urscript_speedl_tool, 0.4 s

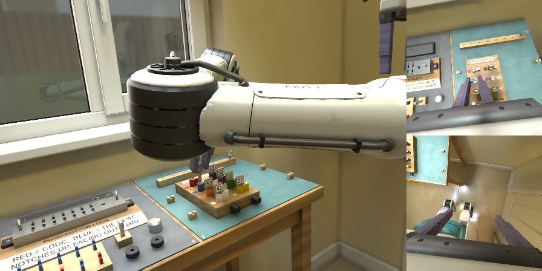R 510 29 740, 0 100 0, 84 0 55, 128. L -29 222 655, -23 91 35, 83 0 55, 23. Base. Camera 1174, -2 22 98, 100 9 0

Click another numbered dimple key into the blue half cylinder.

speedl(in_tool([0.000, 0.000, 0.000, 0.00, 0.00, 0.00]), a=5) # right
rq_move(0) # right
speedl(in_tool([-0.005, -0.001, 0.013, 0.00, 0.00, 0.00]), a=5) # left
rq_move(255) # left
set_base([0.000, 0.000, 0.000])
